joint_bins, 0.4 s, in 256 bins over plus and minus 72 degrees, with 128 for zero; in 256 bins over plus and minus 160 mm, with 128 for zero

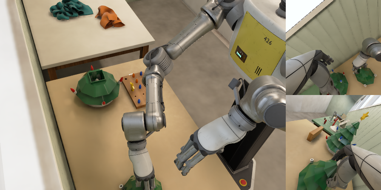R joints 61 6 -53 71 65 -61 -21, 652 190 128, 3 3 -100, 12 99 4, 53, tips 13 16 134, 26 87 136, 7 85 136, -11 44 71. L joints 77 87 -52 113 -98 78 -133, 564 302 441, 0 0 -100, -100 0 0, 104, tips 9 10 133, 25 -112 135, 6 -113 135, -11 -113 131. Torso joints 801. Base. Camera 875 543 1059, -31 -59 -75, -91 41 6

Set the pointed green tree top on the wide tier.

128 128 128 128 128 128 128 85 129 147 122 127 115 125 127 116 124 128 128 124 128 128 128 128 128 128 128 255 128 128 128 128 128 128 128 128 128 128 128 128 128 128 128 128
